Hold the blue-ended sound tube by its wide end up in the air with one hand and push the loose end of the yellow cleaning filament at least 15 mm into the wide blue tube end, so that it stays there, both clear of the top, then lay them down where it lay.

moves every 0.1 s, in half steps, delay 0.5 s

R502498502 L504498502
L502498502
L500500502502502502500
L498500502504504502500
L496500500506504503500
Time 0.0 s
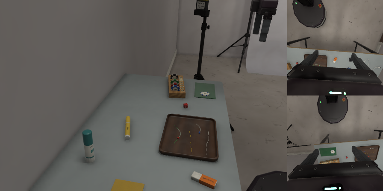C526 R601549469500600500480500402110e631463536 L586551356500600500480500402110e656473334

L494502501511506505500e501520492
L492504503513510505500
L488506503515512506500e499528488
L483508506517514508500e496534486
L479510509520518512500e498540486
L475510509520520514500e496544486
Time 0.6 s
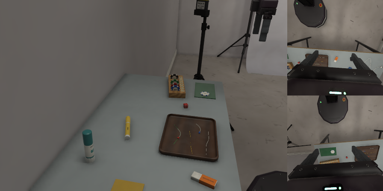C526 R601549470500600500480500402110e631463536 L584552356499600504477504403110e657475333

L471510512522522515500e492548487
L468512518522526517500e487548490
L462512523522528519500e479550492
L457512527521530524500e477550495
L453510532519534528500e471554497
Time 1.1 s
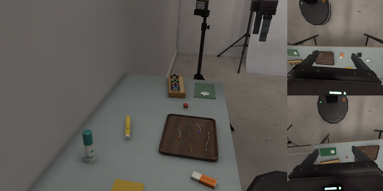C526 R601549470500600500480500402110e631463536 L579554357493597522462517409110e657484329

L450506536520536530500e464552500
L445504543518538532500e456544505
L441502547514540535500
L438496552511542539500
L436490554509542541500e444528517
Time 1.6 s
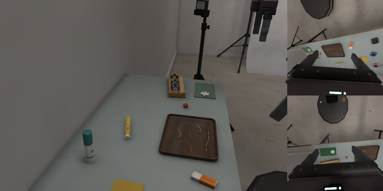C526 R601549470500600500480500402110e631463536 L568558363484588545436525428110e653498327

R504500502 L436484556505542544500e442512521
L432476558502544548500e437502526
L438478558495544545500e434496534
L446482555491544543500e434488534
L456490550485544540500e438478538
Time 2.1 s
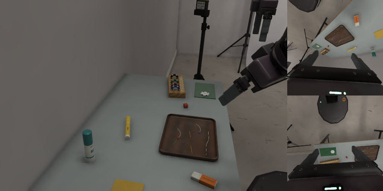C526 R601549470500600500480500402110e631463536 L551559375479574564408507462110e640508330

L468502538478544533500e439468544
L483516524473542525500e445464545
L497526510470540518500e451466544
L505530495467536512500e457464545
L508528481465534508500e463466541
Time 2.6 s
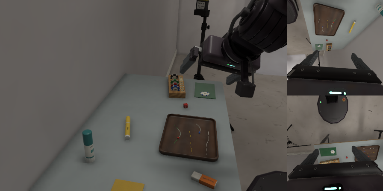C526 R601550470500600500480500402110e631463536 L533554390480567571406467504110e623506339

L509518471464532506500e467464542
L508510463466528504500e473460542
L507500455466526504500e477460541
L506490451468524504500e480464539
L504482449470520504500e484466536
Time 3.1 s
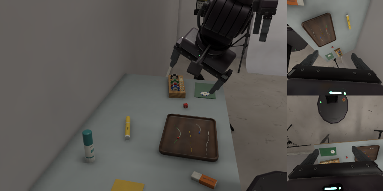C526 R601550469500600500480500402110e631463536 L530561393492582556424458549110e611496349

L504476447470518504500e486468534
L504472449474516501500e490470533
L504472453478514501500e488474534
L503472459480512500500
L504472465482508500500
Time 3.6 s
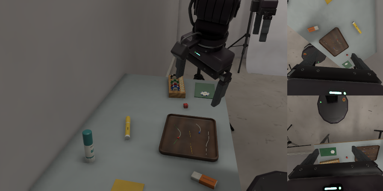C526 R601550470500600500480500402110e631463536 L531562381499596530442476578110e607485358

L505474471484506502500
L506480479488506501500
L505486487492504501500
L503492494
hold
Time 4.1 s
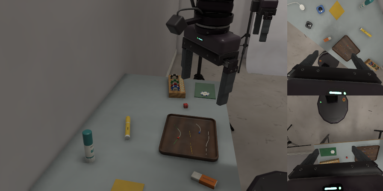C526 R601550469500600500480500402110e631463536 L531554367501600508454493588110e606478364

L504498502
hold
hold
hold
hold
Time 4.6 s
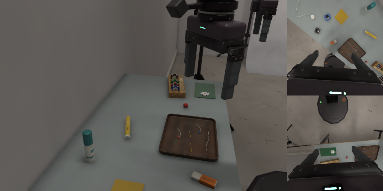C526 R601550469500600500480500402110e631463536 L531551363500600500457500590110e606476365

L506498503
L509496505
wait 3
R484504482497518494460e493496473 L504498502500518500460
R463510460494536487460e486492447 L504498502500538500460
R447514442492550481460e472510435 L502500500500552500460
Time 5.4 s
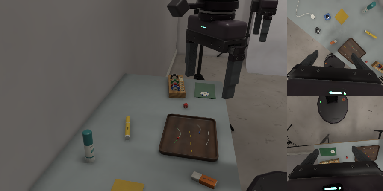C526 R601550469500600500480500402110e631463536 L531550363500600500457500590110e607476364

R435518431487562479500e456538435 L502500500500562500500
R431522428483566480500 L504498503500568500500
R429520428480566482460 L505496505500570500460
R431518428478566483462 L506496503500568500460
R431518428476566485500 L506496501500568500460
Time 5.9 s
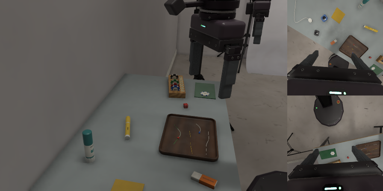C526 R591552459511599494451500413103e628463527 L531550363500600500487500599103e607475365

R429520430475566489500 L506498501500568500500
R429520430473568495500 L504500502500568500500
R429520430471568497500 L504498502500568500500
R427518432472568499500 L504498503500568500500
R428518434472568503500 L506498503500568500500
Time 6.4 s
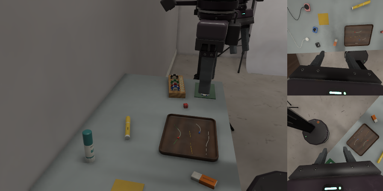C526 R573557441517594469411500454044e617480516 L531550363500600500546500589070e607474365

R432518436473564507500 L506498501500568500500
R441514441479550507500 L504498502500564500500
R452512451487534506500 L504498502500556500500
R468508468493516505500 L504498502500544500500
R484504484 L506498501500534500500
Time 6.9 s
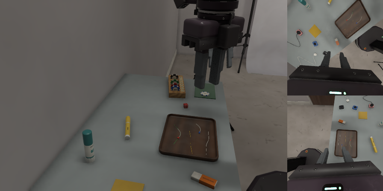C526 R552564421491582443401500516044e613499514 L531550363500600500591500542030e607474365

R496498497 L506498503500518500500
R502498502
hold
hold
hold
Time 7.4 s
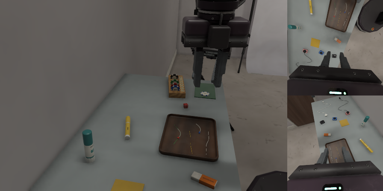C526 R540567409472575439409500542044e613507506 L531550363500600500600500494030e607474365

hold
R504496503 L504498502
R506496503
hold
hold
hold
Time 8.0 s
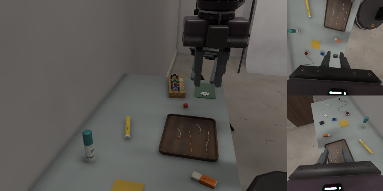C526 R540567409472574439409500542044e613507505 L531550363500600500600500492030e607474365

R504500503 L504500502
R504508503e501514492 L504508502e493518505
R504520502e501528490 L504520502e493532505
R504532502e501536490 L504534502e493540507
R502542502e501540490 L504542502e493544507
R502542502e501540490 L504542502e493544507
R504538502e501540492 L504536503e493542507
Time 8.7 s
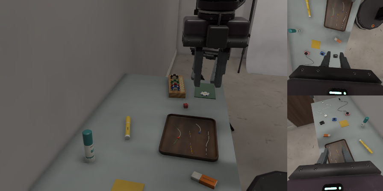C526 R540568409472574439409500542044e612508506 L531551363500600500600500492030e607475365

R504532503e501536492 L504530503e493538509
R504530503e501534492 L504530503e493538509
R504530502e501534490 L504530502e493538509
R504532502e501534490 L504532502e493538509
R502528502e501534492 L504528502e493536509
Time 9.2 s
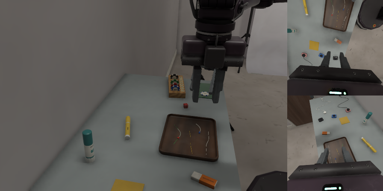C526 R540579409472574439409500542044e613519506 L531562363500600500600500493030e607485364

R502528504e501534492 L504530502e495538509
R504534503e501536492 L504534502e493540507
R504532502e501534492 L504530502e493538507
R502526502e501530490 L504526502e495534509
R504528502e501532490 L504530503e495536509
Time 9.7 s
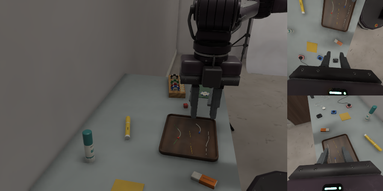C526 R540588409472574439409500542044e613528506 L531572363500600500600500493030e607494365

R504530502e501534492 L504530503e493538509
R504532502e501536492 L504530502e493538509
R502532502e501536492 L504532502e493540509
R502534502e501538492 L504534502e493542507
R502532502e501536492 L504532502e493540507
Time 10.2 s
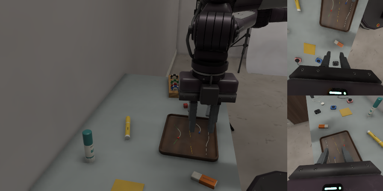C526 R540596409472574439409500542044e613537506 L531580363500600500600500493030e607503364

R504526502e501532492 L504526502e493536509
R504516503e499526494 L504516502e493530513
R504504503 Le493518513
hold
hold
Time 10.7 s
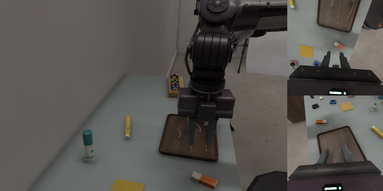C526 R540606409472574439409500542044e613546505 L531589363500600500600500493030e607513364

hold
hold
R506502503500500500469
R511502507
R515504508
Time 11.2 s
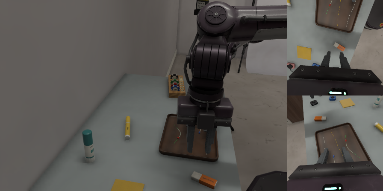C526 R540609409472574439409500542044e612549506 L531592363500600500600500492030e607516365

R515506508
R511510505
R506512503
R506510501
R504508503
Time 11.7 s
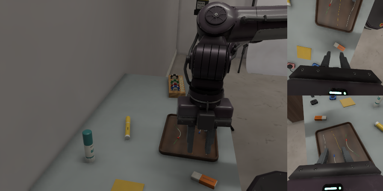C526 R542610410472574439409500542044e612550508 L531592363500600500600500493030e607516365

R504510503
R502510502
hold
R502510502
hold
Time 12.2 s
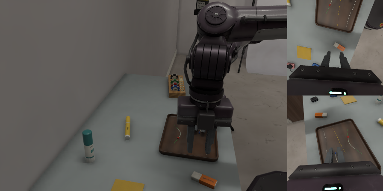C526 R543613411472574439409500542013e612552510 L531593363500600500600500493030e607516365

hold
R502504502
R502502502 L502498502
R502500502
hold
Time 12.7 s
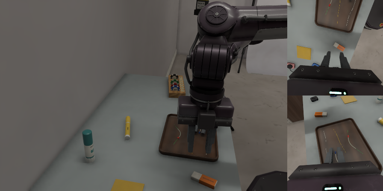C526 R543613411472574439409500542013e612552510 L532592363500600500600500493030e606516365

hold
R504500502500500500497
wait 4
R502500502500500500497
hold
R502500502500500500497
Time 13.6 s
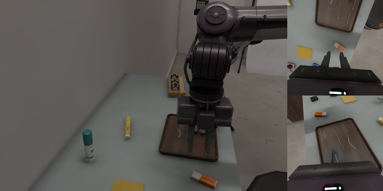C526 R543613411472574439409500542013e612552510 L531592363500600500600500493030e607516365

hold
hold
R502500502500500500507
hold
hold
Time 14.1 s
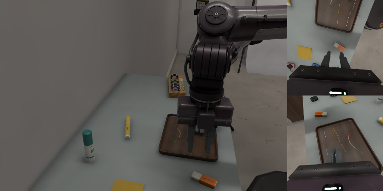C526 R543613411472574439409500542004e612552509 L531592363500600500600500493030e607516365

hold
hold
hold
R502490502 L502498502500502500479
R504478502500500502500
R504462503497492510500 L504498502
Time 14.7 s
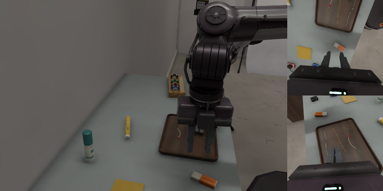C526 R543613411472574439409500542004e612552509 L531592363500600500600500493030e607516365

R505456505494482521500 L506498503
R503454510492474531500 L506500515
R504456514490470537500 L505502528
R504460520489466540500 L507506537
R505464524489466540500 L509508543
R502466530488466538500 L510508547500502502500
R502470534490466537500 L508508547
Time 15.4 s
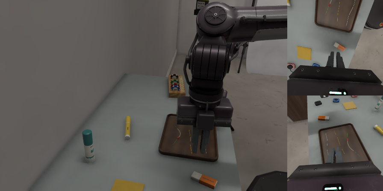C526 R543606411470570435406490533004e613549517 L531593363501600500600499492008e607516365

R500474536489466540500 L508508547
R500476536489466540500 L508508549500502500500
R499478540491468539500 L508508547
R499478540489466540500 L508508547
R499480540489466540500 L508508547
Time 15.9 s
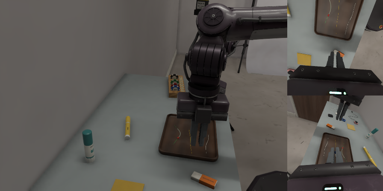C526 R544596418471551419410457506004e615549532 L533595374500600500600500491008e607516365

R499482540489468540500 L508508547500502500500
R499482540490468537500e495494489 L508508547
R499480540490466537500e491496477 L508510547500502500500
R498480536490468537500e488504469 L507514545
R500486532492472533500e488514467 L507518543
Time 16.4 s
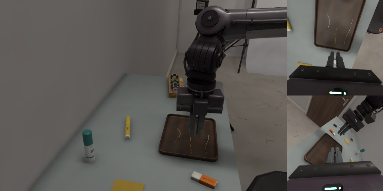C526 R543590428483533407434426486004e618551539 L534598388500600500599500490008e605517367

R501486526493478525500e490520467 L507524537500502500500
R502490520494484517500e492524469 L507532527
R503494512497492510500 L504534518
L505532507
L504522503
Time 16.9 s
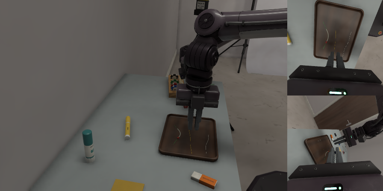C526 R542585439503521402471407479004e616550535 L535601400500600500599500488008e603518371

L502512500
L502504500
R502498502
hold
hold
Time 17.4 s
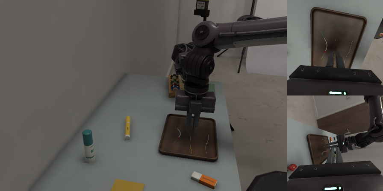C526 R541584442510519402484403479004e615552532 L536611405500600500599500488008e601521372

hold
hold
hold
L502498500
hold
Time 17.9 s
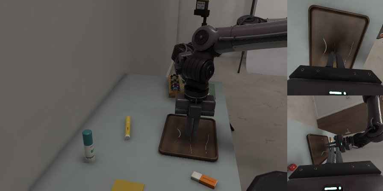C526 R541584442510519402484403479004e615552532 L536612405500600500599500488008e600522372

hold
L502498502
hold
L502502502
L502506504500498500500
L502508504
L502508504
L502508502
L502510502
L504508502
hold
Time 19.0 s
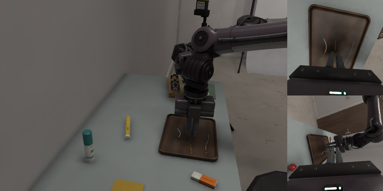C526 R541584442510519402484403479004e615552532 L535613406500600500599500489008e600523372

hold
L502502500500500500497
hold
hold
hold
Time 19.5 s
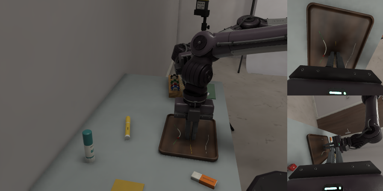C526 R541584442510519402484403479004e615552532 L535615406500600500599500489008e600524372

hold
hold
L504492502
L504480502500498500500
L502464502503492496500
L504454502507484489500
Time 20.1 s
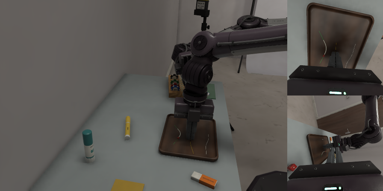C526 R541584442510519402484403479004e615552532 L535615406500600500599500489001e600524372

L507450505508478483500
L509452507510474481500e487486546
L512456513510472479500e490482554
L516456516510472479500e492482553
L521460522510472481500e495482545
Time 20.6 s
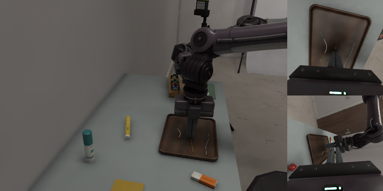C526 R541584442510519402484403479004e615552532 L535610406503600502600497493001e600522374

L525464523510472481500e496488537
L529468525510472479500e494498533
L530474529510472479500
L530478533510472481500
L532478532510472481500e500498502
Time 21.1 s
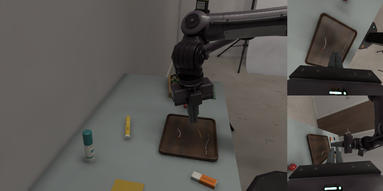C526 R541584442510519402484403479004e615552532 L538598409520597514596478517001e599516384

L534476530512472478500e505494493
L534476530512472478500e506496483
L532478532510474479500e507502473
L530480535510472479500e506510465
L525484539512472480500e505520459
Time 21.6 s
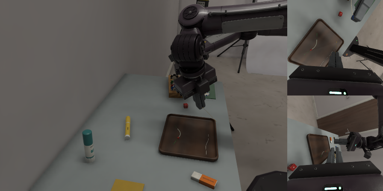C526 R541584442510519402484403479004e615552532 L544590416532590530582458539001e599515386

L519490540510474481500e503526461
L509496537508478483500e497526476
L498502532507482487500
L495506525
L498504514
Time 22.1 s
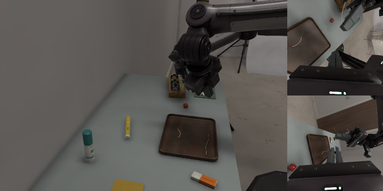C526 R541584442510519402484403479004e615552532 L552584425538579548559439553001e602516375

L501502508
hold
hold
hold
L500498504
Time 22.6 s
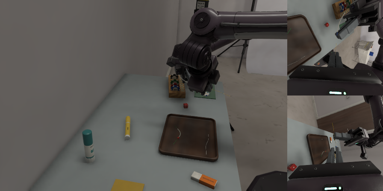C526 R541584442510519402484403479004e615552532 L552585433539571558543430557001e601521371

L497498508
L497500510
L497500508
L497498506
hold
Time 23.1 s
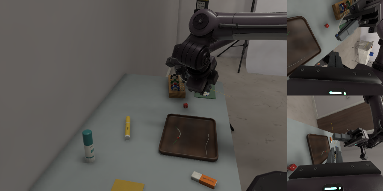C526 R541584442510519402484403479004e615552532 L551585434539571559543430557001e601521372

hold
hold
hold
hold
hold
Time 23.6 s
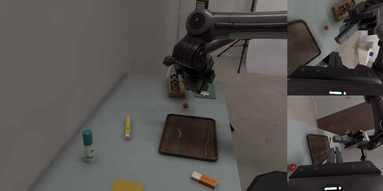C526 R541584442510519402484403479004e615552532 L550585435539571559543430557001e600521374

hold
hold
L504500502
hold
hold
hold
L504498503
hold
L502500504
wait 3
L502498504
L500496504
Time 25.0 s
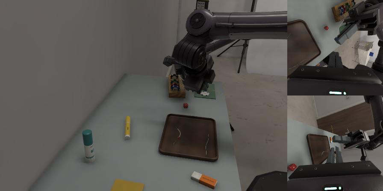C526 R541584442510519402484403479004e615552532 L550585436539571559543430557001e600521374

L499498506
L499498506
hold
L502498502
hold
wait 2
